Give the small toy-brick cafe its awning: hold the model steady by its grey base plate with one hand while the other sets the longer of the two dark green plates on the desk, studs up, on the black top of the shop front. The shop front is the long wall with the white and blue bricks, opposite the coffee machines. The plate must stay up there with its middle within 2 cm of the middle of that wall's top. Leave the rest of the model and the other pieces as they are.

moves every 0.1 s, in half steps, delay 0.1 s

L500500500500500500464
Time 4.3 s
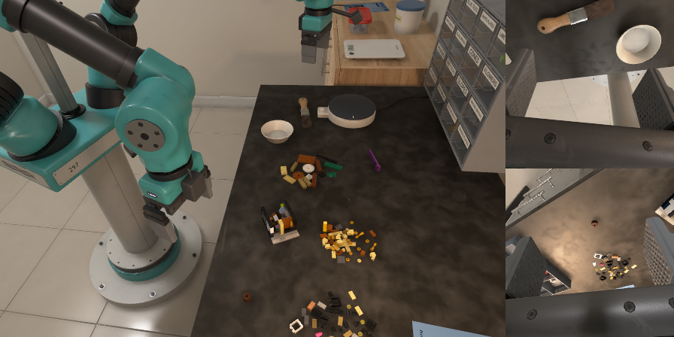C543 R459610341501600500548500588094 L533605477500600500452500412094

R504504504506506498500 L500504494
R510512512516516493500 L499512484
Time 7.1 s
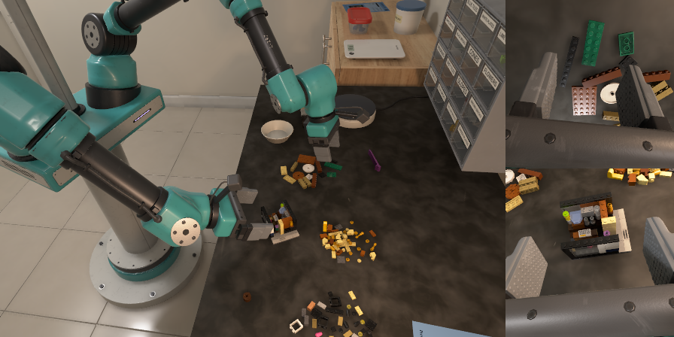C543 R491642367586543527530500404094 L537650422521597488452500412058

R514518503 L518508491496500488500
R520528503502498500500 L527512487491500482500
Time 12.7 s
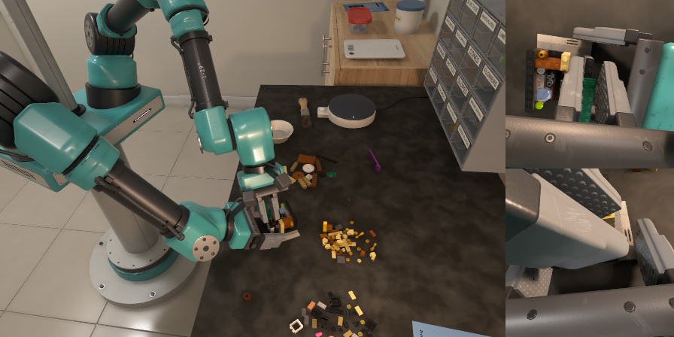C543 R498655368586542527530500405080 L494646365514588454404500471015

L500506500
hold
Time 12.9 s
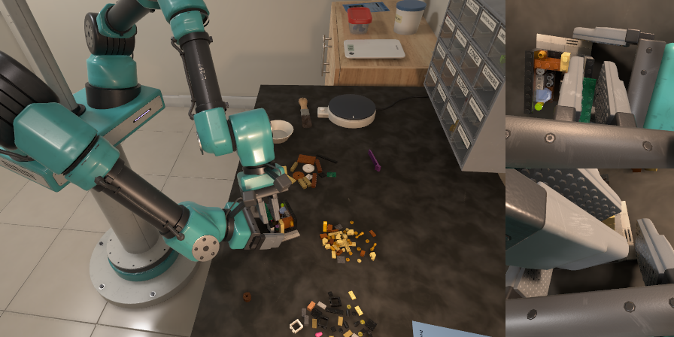C543 R498655368587542527530500405080 L494647365514587454404500471015

hold
hold
L500504500500500500510
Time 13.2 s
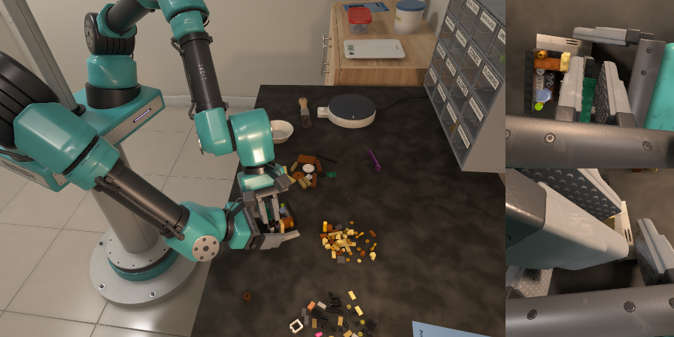C543 R498655368587542527530500405080 L494647365514587454404500471015

L500504500500500500508
hold
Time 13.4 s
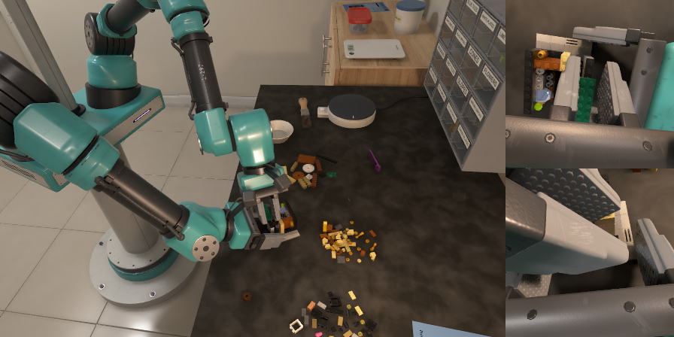C543 R498655368587542527530500405080 L494647365514588454404500471024

hold
hold
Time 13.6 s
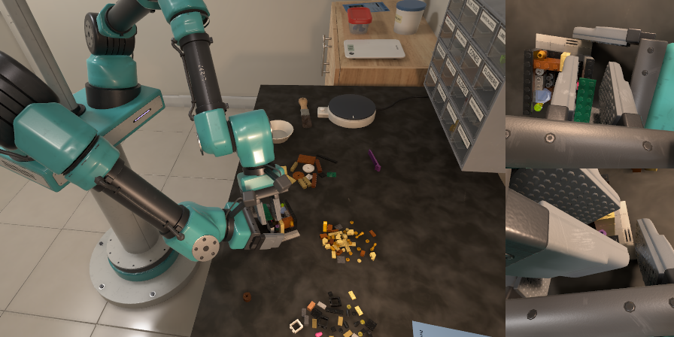C543 R498655368587542527530500405080 L494647365514587454404500471023

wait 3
L498500500
hold
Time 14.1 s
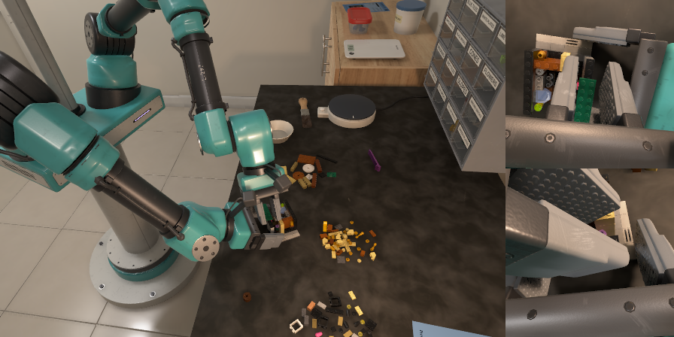C543 R498655368587542527530500405080 L494647365514587454404500471023

hold
hold
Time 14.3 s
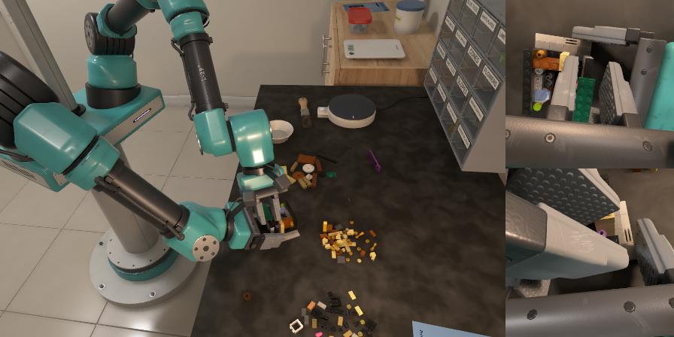C543 R498655368587542527530500405080 L494647365514587454404500471023

L500482506
L501462516
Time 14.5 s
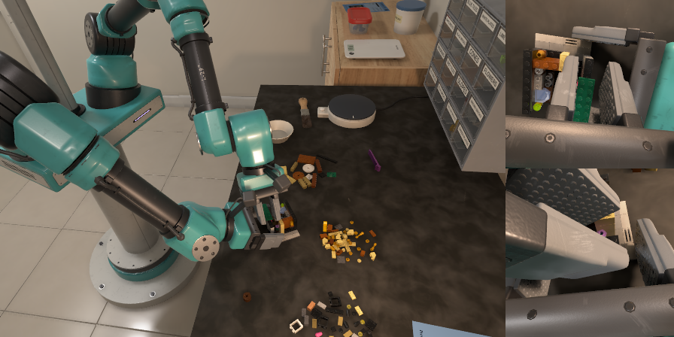C543 R498655368587542527530500405080 L494646365514587454404500471023

L500450540
R500502500502500500514 L499448564
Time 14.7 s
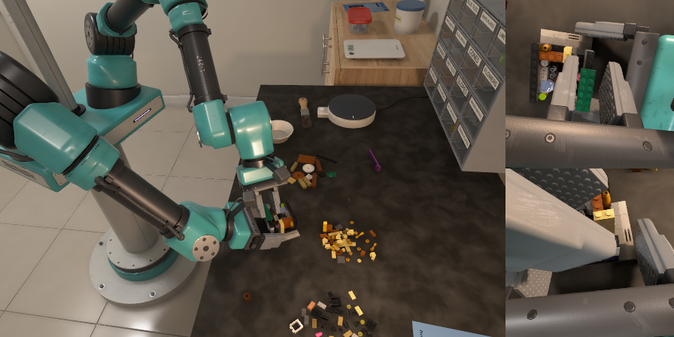C543 R498655368587542527530500405080 L494640369514587453404500471023

L497448576
R500502500 L497452572
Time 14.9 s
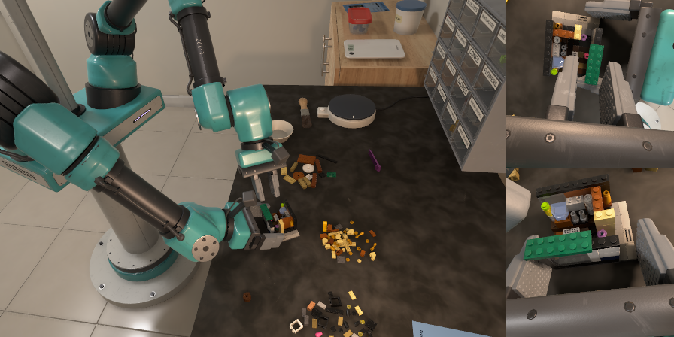C543 R497655368587542528531500405090 L494634378514587453404500471023

L498462558
L500474542
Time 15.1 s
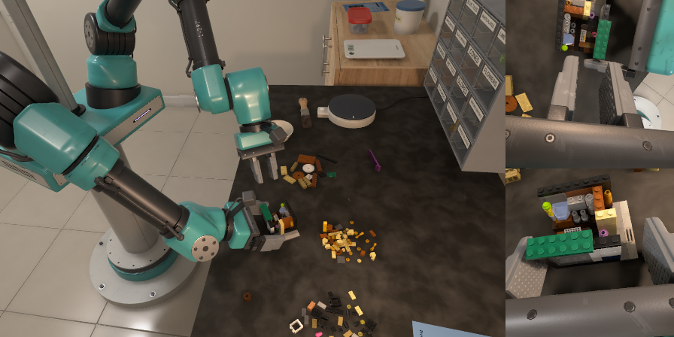C543 R497655368587542528530500405093 L494630384514587453404500471023

L499488520
R500500498
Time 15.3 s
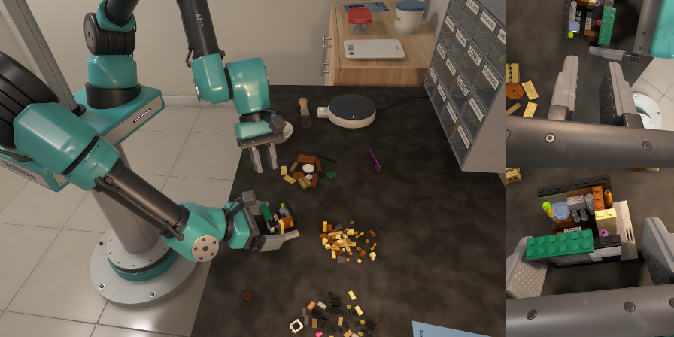C543 R497655368587542528530500405093 L494628387514587453404500471023

R490492494 L500500500
R476480489
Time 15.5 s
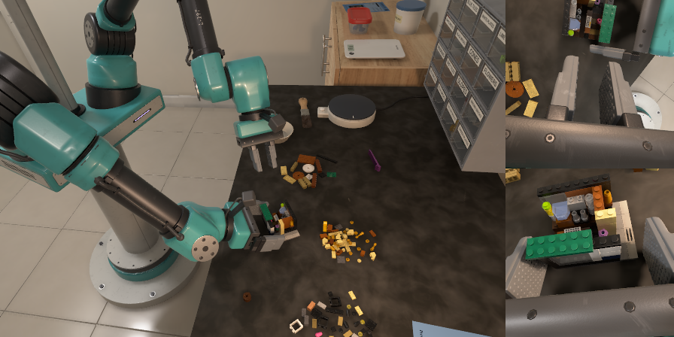C543 R497654367587542528530500405094 L494628387514587453404500471023

R465460487
R461446486
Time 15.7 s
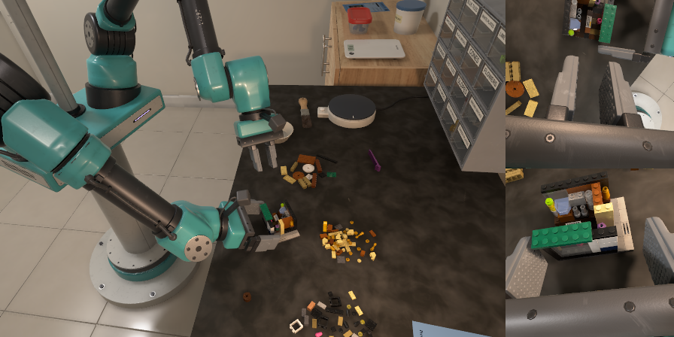C543 R493650366587542528530501405094 L494628387514587453404500471023

R463440487
R467442487
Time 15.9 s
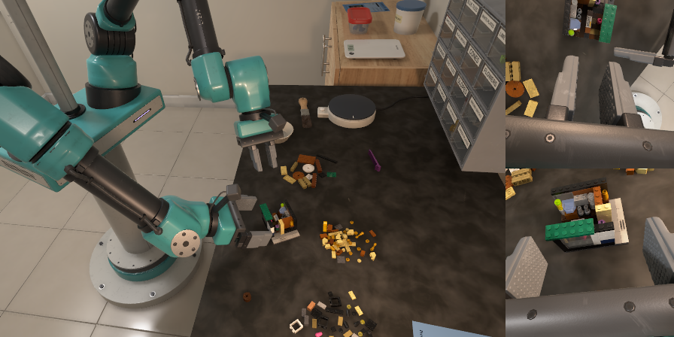C543 R488643365587542528530501405094 L494628387514587454404500471023

R476454491
R482468495
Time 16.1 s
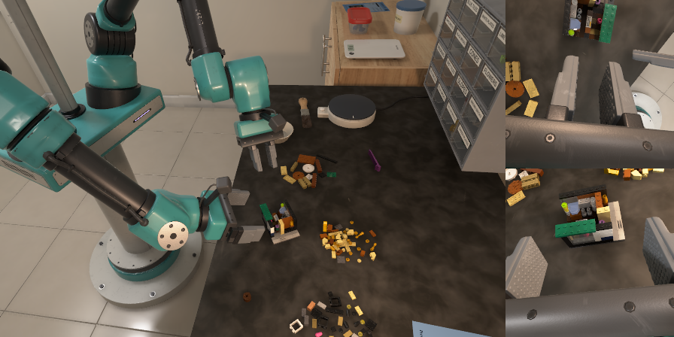C543 R485638363587542528530500405094 L494628387514587454404500471023

R492484498
hold
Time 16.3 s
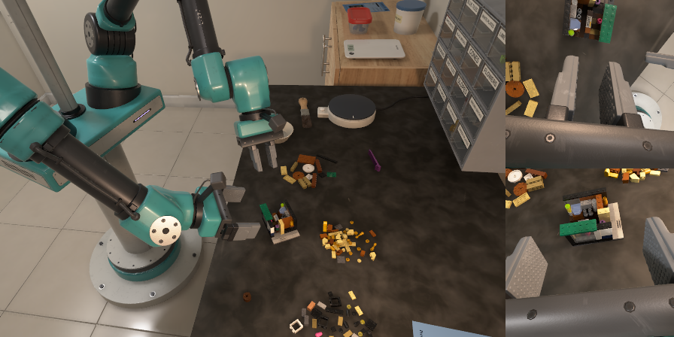C543 R484636363587542528530501405094 L494628387514587454404500471023

hold
hold
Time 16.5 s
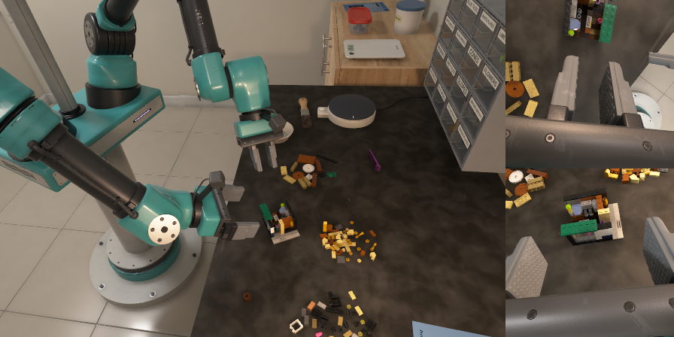C543 R484636363587542528530501405094 L494628387514587454404500471023

hold
hold
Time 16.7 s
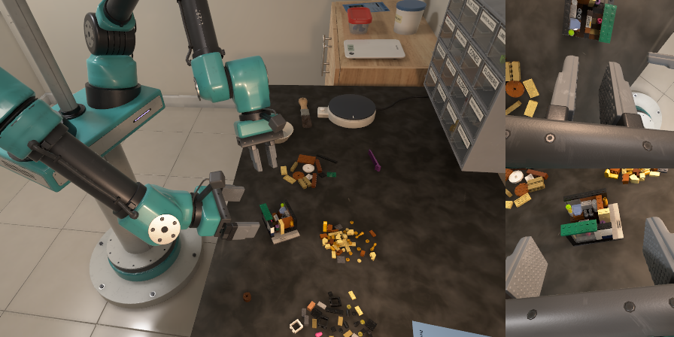C543 R484636363587542528530501405094 L494628387514587454404500471023

hold
hold
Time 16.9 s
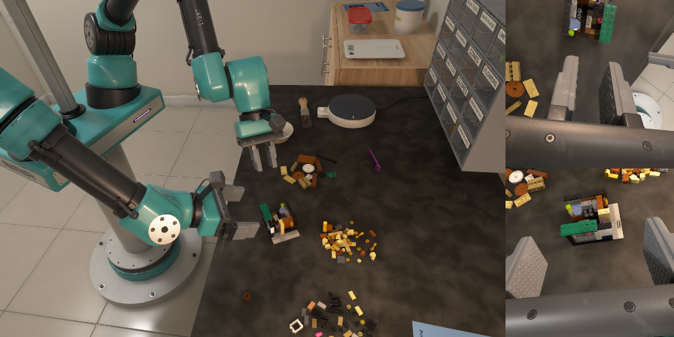C543 R484636363587542528530501405094 L494628387514587454404500471023

hold
hold
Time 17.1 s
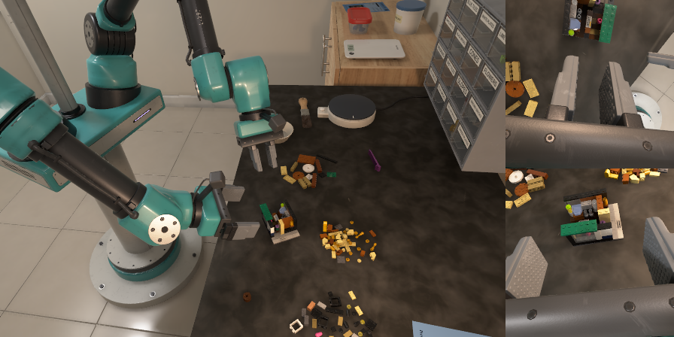C543 R484636363587542528530501405094 L494628387514587454404500471023

done
